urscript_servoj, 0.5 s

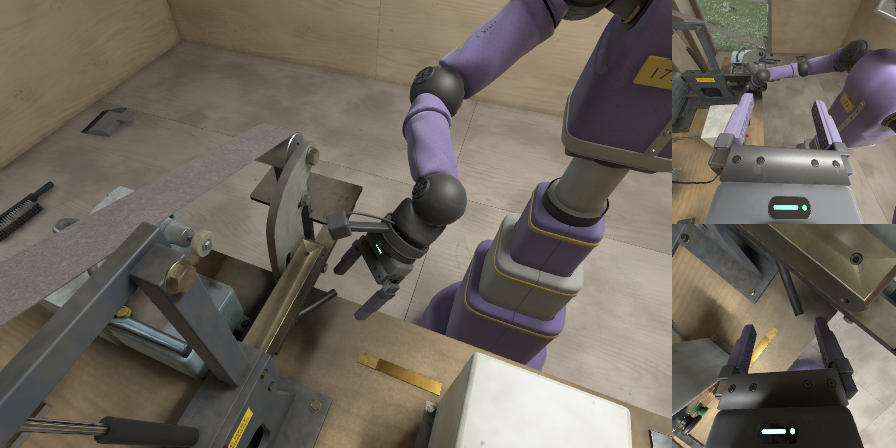R joints 37 43 -36 83 -164 77 69, 455 -336 171, 45 -44 -77, -71 -70 -2, 68. L joints 78 46 -31 80 -37 89 -48, 350 122 548, -15 -98 -15, -99 16 -4, 68. Torso joints 491. Camera 705 -243 649, -57 -26 -78, -39 92 -3
servoj([0.6477, 0.7456, -0.6257, 1.4414, -2.8624, 1.3373, 1.2061]) # right
rq_move(1) # right
servoj([1.3589, 0.8037, -0.5468, 1.3884, -0.6507, 1.5619, -0.8306]) # left
rq_move(0) # left
set_torso([0.491])

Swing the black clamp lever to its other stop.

servoj([0.7340, 0.7270, -0.7382, 1.3241, -2.8560, 1.2940, 1.2522]) # right
servoj([1.3612, 0.8032, -0.5466, 1.3878, -0.6496, 1.5630, -0.8288]) # left
